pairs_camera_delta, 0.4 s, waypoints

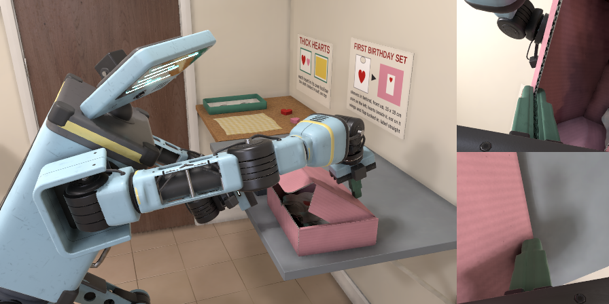R 349 111 1209, 28 80 54, 92 -39 9, 0. L 118 53 1192, 89 -45 1, 41 82 41, 2. Base. Camera 672, -4 -93 -37

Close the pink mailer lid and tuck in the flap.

R: position x=-1 y=+1 z=+1 rotation rx=+0.0 ry=-0.1 rz=+0.2 | L: position x=+6 y=+3 z=+3 rotation rx=+1.8 ry=+3.6 rz=-8.9 grip=-2 | base forward=+0 left=+0 turn_left=+0.0
